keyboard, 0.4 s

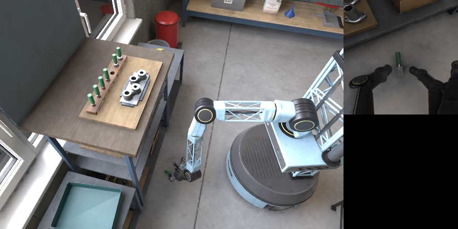R 42 1679 687, -42 83 38, 68 1 74, 44, tips 0 -35 176, 30 124 157, 0 33 178, -30 123 158. Base. Camera 1771, 1 81 59, 100 -2 0

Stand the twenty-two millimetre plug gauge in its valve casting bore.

> a1 r8 w1 k3 l2
